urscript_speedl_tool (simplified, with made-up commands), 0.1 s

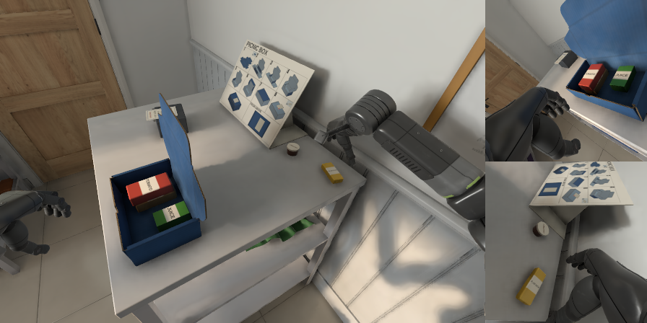R 295 423 532, 36 93 9, -23 0 97, 96, tips 15 -12 123, 21 105 124, 4 106 125, -12 107 122, -27 101 104. L -360 393 241, 1 98 21, -5 21 -98, 54, tips 15 -12 124, 21 -81 125, 4 -81 125, -12 -82 121, -28 -84 109. Base. Head -15 40. Camera 1395, 1 67 74, 100 -1 0

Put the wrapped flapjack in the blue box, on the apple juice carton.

right: speedl(in_tool([0.028, 0.001, 0.061, 0.00, 0.00, 0.00]), a=5)
right: rq_move(0)
right: set_thumb([0.000, 0.000, 0.000])
right: set_index([0.000, 0.000, 0.000])
right: set_middle([0.000, 0.000, 0.000])
right: set_ring([0.000, 0.000, 0.000])
right: set_little([0.000, 0.000, 0.000])
left: speedl(in_tool([0.000, 0.000, 0.000, 0.00, 0.00, 0.00]), a=5)
left: rq_move(111)
left: set_thumb([0.000, 0.000, 0.000])
left: set_index([0.000, 0.000, 0.000])
left: set_middle([0.000, 0.000, 0.000])
left: set_ring([0.000, 0.000, 0.000])
left: set_little([0.000, 0.000, 0.000])
set_base([0.000, 0.000, 0.00])
set_head([0.00, 0.00])
